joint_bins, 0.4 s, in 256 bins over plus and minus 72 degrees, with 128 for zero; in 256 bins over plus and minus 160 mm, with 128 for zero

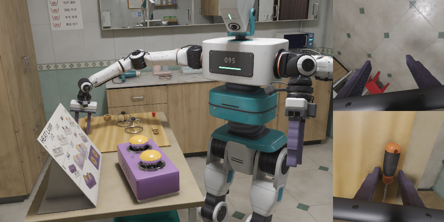R joints 83 74 -110 51 -86 60 -71, 408 -734 37, 5 -23 -97, 77 -62 19, 46. L joints 96 79 -86 120 -103 88 -37, 447 392 222, 33 13 -94, -92 -18 -35, 85. Torso joints 388. Base. Camera 1247 670 625, -70 -65 -30, -67 74 -4

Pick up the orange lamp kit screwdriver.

126 127 128 126 130 126 127 91 128 128 128 128 128 128 128 169 128 128 128 128
